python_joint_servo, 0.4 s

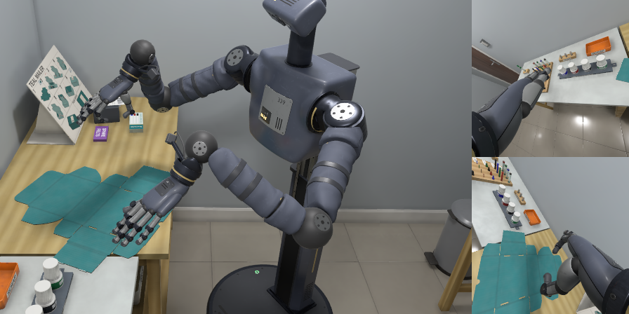R joints 43 41 -10 124 46 -114 31, 497 -286 1150, 0 0 -100, 100 0 0, 84, tips 15 16 107, 16 78 108, 4 154 101, -17 145 97, -38 123 85. L joints 64 33 -46 103 42 -97 46, 602 167 1117, 0 0 -100, -100 0 0, 30, tips 56 -104 74, 27 -144 97, 5 -154 102, -18 -145 98, -40 -121 87. Torso joints 771. Base. Camera 1004 938 1880, -53 -66 -54, -81 59 7
right.servo_j([0.756, 0.713, -0.180, 2.156, 0.807, -1.991, 0.547])
right.gripper.move(0.084)
right.move_thumb(0.015, 0.016, 0.107)
right.move_index(0.016, 0.078, 0.108)
right.move_middle(0.004, 0.154, 0.101)
right.move_ring(-0.017, 0.145, 0.097)
right.move_little(-0.038, 0.123, 0.085)
left.servo_j([1.112, 0.581, -0.807, 1.792, 0.734, -1.694, 0.797])
left.gripper.move(0.030)
left.move_thumb(0.056, -0.104, 0.074)
left.move_index(0.027, -0.144, 0.097)
left.move_middle(0.005, -0.154, 0.102)
left.move_ring(-0.018, -0.145, 0.098)
left.move_little(-0.040, -0.121, 0.087)
torso.move(0.771)
base.move(0.000, 0.000, 0.000)

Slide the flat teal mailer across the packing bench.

right.servo_j([0.757, 0.712, -0.181, 2.158, 0.807, -1.993, 0.548])
left.servo_j([1.111, 0.583, -0.806, 1.795, 0.734, -1.694, 0.798])
left.gripper.move(0.029)
left.move_index(0.027, -0.143, 0.097)
left.move_little(-0.040, -0.124, 0.085)
base.move(-0.008, 0.001, -0.237)
